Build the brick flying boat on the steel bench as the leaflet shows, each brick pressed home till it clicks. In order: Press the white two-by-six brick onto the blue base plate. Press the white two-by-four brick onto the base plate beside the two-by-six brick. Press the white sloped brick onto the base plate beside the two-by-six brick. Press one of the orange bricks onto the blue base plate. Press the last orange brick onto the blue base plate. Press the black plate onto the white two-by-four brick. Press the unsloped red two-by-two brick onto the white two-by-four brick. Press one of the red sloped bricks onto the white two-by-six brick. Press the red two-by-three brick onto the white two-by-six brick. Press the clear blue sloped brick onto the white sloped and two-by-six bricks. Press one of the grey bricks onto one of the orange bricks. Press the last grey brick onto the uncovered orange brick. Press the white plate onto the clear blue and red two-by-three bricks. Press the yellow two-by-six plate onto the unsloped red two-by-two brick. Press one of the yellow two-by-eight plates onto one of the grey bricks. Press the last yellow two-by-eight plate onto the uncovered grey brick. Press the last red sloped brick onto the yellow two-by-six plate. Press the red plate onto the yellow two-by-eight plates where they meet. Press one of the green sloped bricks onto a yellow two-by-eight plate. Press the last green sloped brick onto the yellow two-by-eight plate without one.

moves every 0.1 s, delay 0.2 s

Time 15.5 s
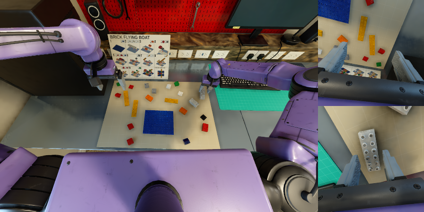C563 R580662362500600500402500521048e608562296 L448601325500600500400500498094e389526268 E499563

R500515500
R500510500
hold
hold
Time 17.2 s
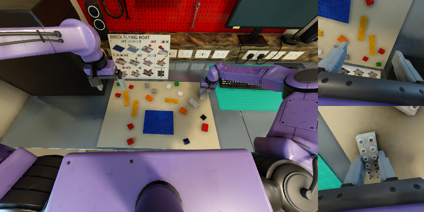C563 R580667362500600500402500521030e607566298 L448601325500600500400500498094e389526267 E499563

R472473480500516500500
R459480471500523500500
R448489463499527500500
R443495459499529500500
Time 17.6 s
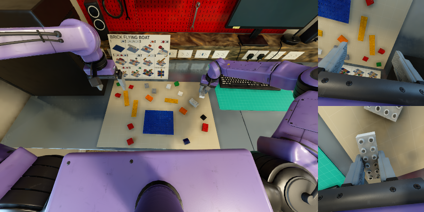C563 R575658358500600500405500531030e609560295 L448601325500600500400500498094e389526268 E499563

R441500457500530500500
R440502457500531500500
R440503457500532501500
R440503457500532501500
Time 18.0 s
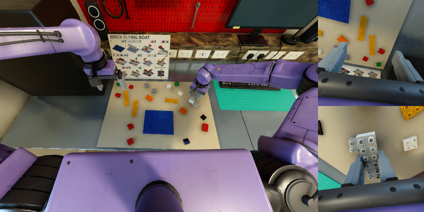C563 R557656345501600500419500559030e608556295 L448601325500600500400500498094e389526268 E499563

R441503457500532501500
R440503457500531500500
R441504457500531500500
R440504457500531501500
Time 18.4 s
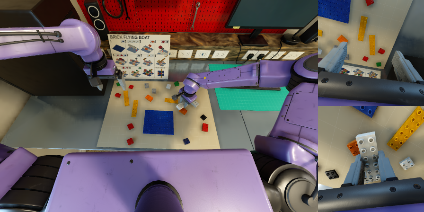C563 R537657332501600500445500583030e601555300 L448601325500600500400500498094e389526268 E499563

R441505458500531501500
R443506459500530501500
R449508463500528501500
R456511468500524501500
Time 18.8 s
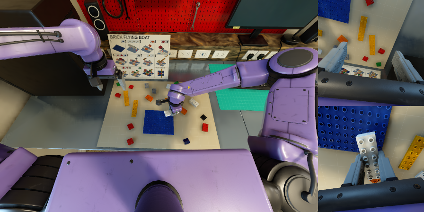C563 R518659318501600500476500597030e590558307 L448601325500600500400500498094e390526268 E499563

R468512477500518501500
R480512485500511500500
R490509493500506500500
R496505497
